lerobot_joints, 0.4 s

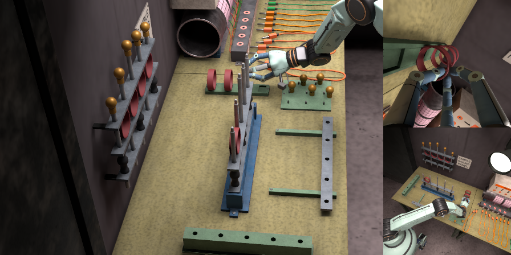R joints 47 66 78 -60 -54 32, 600 -436 86, 94 -1 -34, 34 0 94, 11, tips 0 -14 147, 12 7 147, -12 7 147. Torso joints 289. Base. Camera 385 1378 1319, 18 -76 -63, -98 -17 -8
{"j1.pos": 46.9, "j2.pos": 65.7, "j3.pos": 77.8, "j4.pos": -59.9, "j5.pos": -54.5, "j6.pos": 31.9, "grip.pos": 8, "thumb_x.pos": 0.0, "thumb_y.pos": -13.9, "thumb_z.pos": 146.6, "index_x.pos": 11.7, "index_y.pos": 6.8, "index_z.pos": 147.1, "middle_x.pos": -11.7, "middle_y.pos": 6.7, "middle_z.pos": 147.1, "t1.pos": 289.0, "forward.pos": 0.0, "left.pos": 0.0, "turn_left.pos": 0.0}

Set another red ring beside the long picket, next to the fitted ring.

{"j1.pos": 46.6, "j2.pos": 66.1, "j3.pos": 77.0, "j4.pos": -59.8, "j5.pos": -54.0, "j6.pos": 32.3, "grip.pos": 0, "thumb_x.pos": 0.0, "thumb_y.pos": -8.5, "thumb_z.pos": 145.4, "index_x.pos": 4.9, "index_y.pos": 2.1, "index_z.pos": 144.6, "middle_x.pos": -4.9, "middle_y.pos": 2.9, "middle_z.pos": 144.6, "t1.pos": 289.0, "forward.pos": 0.0, "left.pos": 0.0, "turn_left.pos": 0.0}
